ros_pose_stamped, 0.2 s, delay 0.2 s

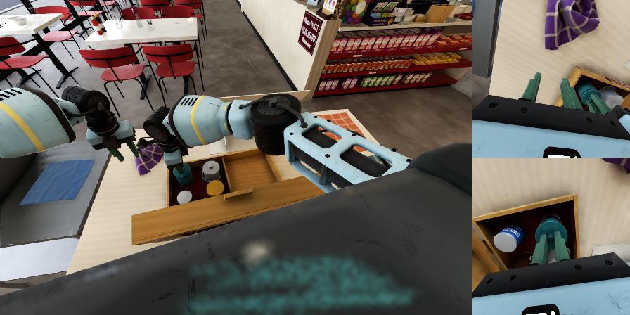R 512 65 102, -1 1 -100, 100 -3 -1, 14. L 571 219 164, 1 0 -100, 7 -100 0, 40. Base. Head -17 52. Camera 106 -22 621, 59 -18 -78, -30 -96 0
right_pose: {position: {x: 0.5121, y: 0.0652, z: 0.1024}, orientation: {x: -0.717, y: -0.697, z: 0.000, w: 0.005}}
right_gripper: {position: 0.0143}
left_pose: {position: {x: 0.5708, y: 0.2194, z: 0.1642}, orientation: {x: 0.999, y: 0.036, z: 0.003, w: 0.000}}
left_gripper: {position: 0.0397}
base: {forward: 0.0000, left: 0.0000, turn_left: 0.000}
head: {pan: -0.301, tilt: 0.900}

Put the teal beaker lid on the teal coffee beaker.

right_pose: {position: {x: 0.5128, y: 0.0660, z: 0.0970}, orientation: {x: -0.717, y: -0.697, z: 0.000, w: 0.005}}
right_gripper: {position: 0.0005}
left_pose: {position: {x: 0.5709, y: 0.2192, z: 0.1639}, orientation: {x: 0.999, y: 0.037, z: 0.003, w: 0.000}}
base: {forward: 0.0000, left: 0.0000, turn_left: 0.001}
head: {pan: -0.302, tilt: 0.899}
